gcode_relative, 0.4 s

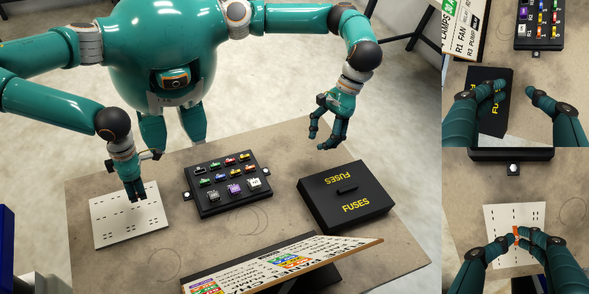R 486 -201 87, 10 0 -99, 99 0 10, 2, tips 0 -8 144, 12 11 146, -12 11 146. L 536 291 150, 21 -39 -90, -98 -5 -21, 32, tips 0 25 146, 12 -24 147, -12 -24 147. Base. Camera 948 -156 814, -57 23 -79, 35 94 1

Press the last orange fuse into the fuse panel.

T1 G91 G1 X-16.2 Y92.5 Z8.5 A0.0 B-0.2 C-0.5 S0.0
T2 G91 G1 X-0.2 Y0.3 Z-0.2 A0.0 B0.0 C0.0 S32.0
